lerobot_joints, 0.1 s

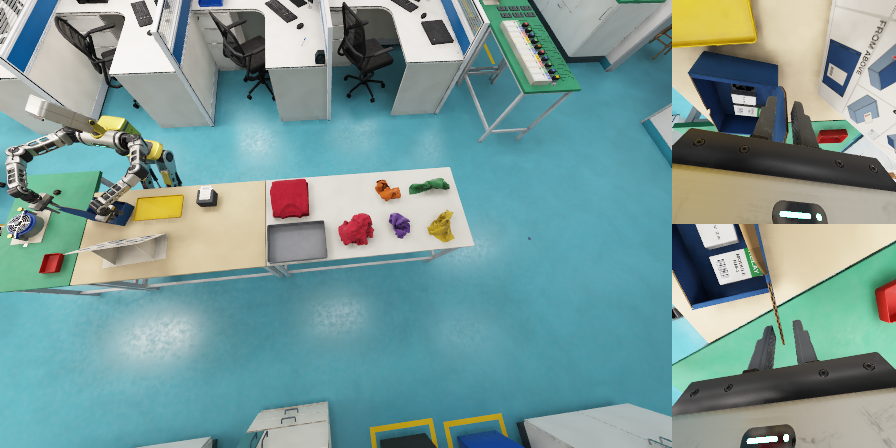R joints 109 30 -105 69 -71 81 -53, 571 -170 190, 11 14 -98, 99 -1 11, 24. L joints 104 35 -103 66 -61 75 -65, 578 176 172, 10 -37 -92, 99 -2 11, 21. Torso joints 349. Base. Camera 942 1683 1682, -34 -1 -94, -13 99 4
{"right_j1.pos": 108.8, "right_j2.pos": 30.0, "right_j3.pos": -104.9, "right_j4.pos": 68.5, "right_j5.pos": -70.7, "right_j6.pos": 81.1, "right_j7.pos": -53.3, "right_grip.pos": 22, "left_j1.pos": 103.7, "left_j2.pos": 35.5, "left_j3.pos": -102.6, "left_j4.pos": 66.2, "left_j5.pos": -61.2, "left_j6.pos": 74.8, "left_j7.pos": -65.0, "left_grip.pos": 19, "t1.pos": 348.9, "forward.pos": 0.0, "left.pos": 0.0, "turn_left.pos": 0.0}

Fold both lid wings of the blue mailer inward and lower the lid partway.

{"right_j1.pos": 108.8, "right_j2.pos": 30.0, "right_j3.pos": -104.9, "right_j4.pos": 68.5, "right_j5.pos": -70.7, "right_j6.pos": 81.1, "right_j7.pos": -53.3, "right_grip.pos": 0, "left_j1.pos": 103.7, "left_j2.pos": 35.5, "left_j3.pos": -102.6, "left_j4.pos": 66.2, "left_j5.pos": -61.2, "left_j6.pos": 74.8, "left_j7.pos": -65.0, "left_grip.pos": 0, "t1.pos": 348.9, "forward.pos": 0.0, "left.pos": 0.0, "turn_left.pos": 0.0}
